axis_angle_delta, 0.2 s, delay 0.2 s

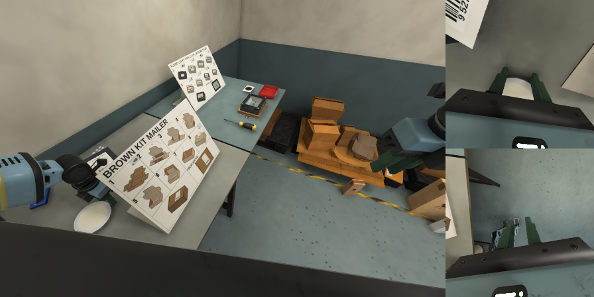R 378 -305 1137, 18 1 -98, 1 -100 -1, 24. L 353 495 815, 0 3 -100, -19 -98 -3, 47. Base. Head 8 47. Camera 123 10 1419, 68 9 -73, 13 -99 0

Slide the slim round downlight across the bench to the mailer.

right position: 0.0 0.0 0.0
left position: -0.5 3.5 0.1; rotation: -0.06 0.01 1.00 31.2; gripper: 6.1
base: 0.0 0.0 0.0
